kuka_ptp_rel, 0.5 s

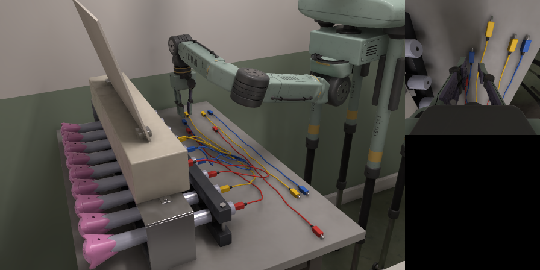R joints -6 102 80 98 -104 -99 3, 588 -350 58, 0 1 -100, -99 12 0, 23. Torso joints 593. Base. Camera 1235 771 600, -48 -75 -45, -83 56 -4

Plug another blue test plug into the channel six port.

PTP_REL {A1 -0.46, A2 -3.12, A3 1.92, A4 1.46, A5 3.06, A6 1.81, A7 2.97}
